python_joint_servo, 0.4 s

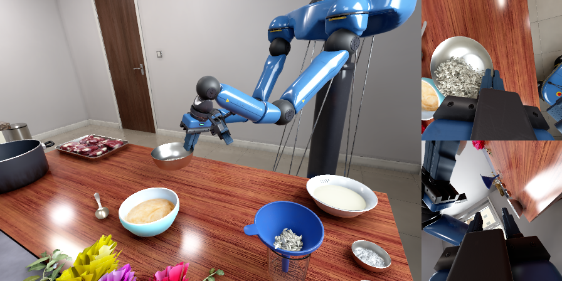R joints -25 29 71 80 -62 36, 576 231 128, 8 100 -6, -38 -3 -92, 45. L joints 9 46 74 18 -102 -70, 725 247 116, 31 -25 -92, -89 -41 -19, 6. Torso joints 507. Camera 835 966 422, -24 -90 -37, -96 28 -6
right.servo_j([-0.440, 0.512, 1.236, 1.401, -1.078, 0.623])
right.gripper.move(0.045)
left.servo_j([0.152, 0.803, 1.285, 0.308, -1.789, -1.218])
left.gripper.move(0.006)
torso.move(0.507)

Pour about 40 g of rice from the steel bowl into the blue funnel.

right.servo_j([-0.440, 0.511, 1.238, 1.401, -1.078, 0.624])
left.servo_j([0.119, 0.763, 1.215, 0.301, -1.678, -1.263])
left.gripper.move(0.000)
